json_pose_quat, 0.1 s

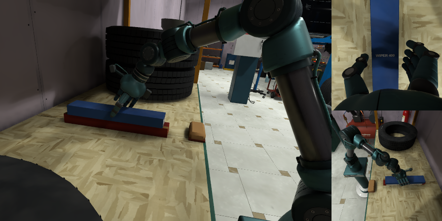R 624 -303 88, 51 -5 -86, 1 -100 7, 89, tips 0 -57 145, 35 52 147, 12 51 147, -12 51 147, -35 51 147. Camera 373 374 355, 9 -93 -35, -99 -13 10
{"arm": {"position": [0.624, -0.303, 0.088], "rotation": [0.031, 0.965, 0.014, 0.262], "gripper": 0.089, "thumb": [0.000, -0.057, 0.145], "index": [0.035, 0.052, 0.147], "middle": [0.012, 0.051, 0.147], "ring": [-0.012, 0.051, 0.147], "little": [-0.035, 0.051, 0.147]}}

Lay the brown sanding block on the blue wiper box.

{"arm": {"position": [0.604, -0.302, 0.124], "rotation": [0.034, 0.965, 0.006, 0.261], "gripper": 0.095, "thumb": [0.000, -0.059, 0.145], "index": [0.035, 0.054, 0.146], "middle": [0.012, 0.054, 0.147], "ring": [-0.012, 0.054, 0.147], "little": [-0.035, 0.054, 0.147]}}
